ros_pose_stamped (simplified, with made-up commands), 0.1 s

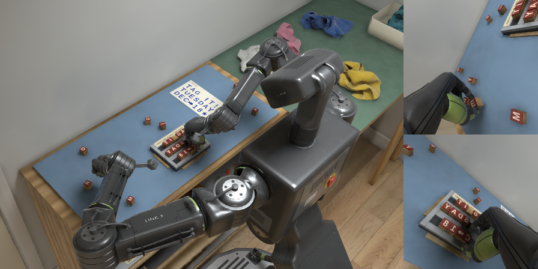R 405 -24 57, 1 0 -100, 100 1 1, 14, tips 15 26 124, 15 65 126, 7 45 63, -10 43 56, -22 41 51. L 460 297 75, 10 22 -97, -90 43 0, 6, tips 15 -31 124, 16 -60 125, 7 -44 66, -9 -41 58, -21 -39 53. Base. Camera -299 727 1203, 46 -51 -73, -70 -71 6
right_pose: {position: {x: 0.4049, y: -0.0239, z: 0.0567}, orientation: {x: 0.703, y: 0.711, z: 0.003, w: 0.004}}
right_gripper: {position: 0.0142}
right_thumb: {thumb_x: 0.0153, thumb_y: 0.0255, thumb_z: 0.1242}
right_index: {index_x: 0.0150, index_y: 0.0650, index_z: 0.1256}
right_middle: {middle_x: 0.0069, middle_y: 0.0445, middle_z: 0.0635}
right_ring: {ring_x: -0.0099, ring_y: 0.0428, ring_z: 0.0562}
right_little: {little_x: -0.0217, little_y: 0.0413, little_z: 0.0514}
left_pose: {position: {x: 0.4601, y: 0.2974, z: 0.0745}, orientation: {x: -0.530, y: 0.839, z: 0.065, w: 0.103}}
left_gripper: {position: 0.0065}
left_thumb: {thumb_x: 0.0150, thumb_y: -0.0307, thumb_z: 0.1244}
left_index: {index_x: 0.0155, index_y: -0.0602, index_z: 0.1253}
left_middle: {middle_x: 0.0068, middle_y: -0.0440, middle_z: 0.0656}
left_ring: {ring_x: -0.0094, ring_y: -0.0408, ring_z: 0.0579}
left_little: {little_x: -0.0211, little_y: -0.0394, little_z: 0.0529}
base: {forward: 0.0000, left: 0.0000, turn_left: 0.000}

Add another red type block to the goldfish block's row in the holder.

right_pose: {position: {x: 0.4066, y: -0.0289, z: 0.0698}, orientation: {x: 0.703, y: 0.711, z: 0.003, w: 0.004}}
right_gripper: {position: 0.0171}
right_thumb: {thumb_x: 0.0153, thumb_y: 0.0246, thumb_z: 0.1242}
right_index: {index_x: 0.0151, index_y: 0.0689, index_z: 0.1248}
right_middle: {middle_x: 0.0059, middle_y: 0.0435, middle_z: 0.0705}
right_ring: {ring_x: -0.0099, ring_y: 0.0408, ring_z: 0.0632}
right_little: {little_x: -0.0217, little_y: 0.0393, little_z: 0.0564}
left_pose: {position: {x: 0.4570, y: 0.2546, z: 0.0883}, orientation: {x: -0.376, y: 0.918, z: 0.046, w: 0.112}}
left_gripper: {position: 0.0000}
left_thumb: {thumb_x: 0.0166, thumb_y: -0.0462, thumb_z: 0.1198}
left_index: {index_x: 0.0176, index_y: -0.0467, index_z: 0.1204}
left_middle: {middle_x: 0.0068, middle_y: -0.0440, middle_z: 0.0636}
left_ring: {ring_x: -0.0104, ring_y: -0.0418, ring_z: 0.0559}
left_little: {little_x: -0.0212, little_y: -0.0406, little_z: 0.0515}
